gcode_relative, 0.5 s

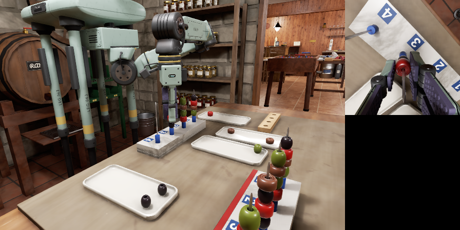R 581 -159 104, 0 0 -100, -69 72 0, 21. Base. Camera 942 -661 291, -55 78 -29, 82 57 -3

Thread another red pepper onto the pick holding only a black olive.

G91 G1 X-0.1 Y0.0 Z-0.3 A0.0 B0.0 C0.0 S31.7
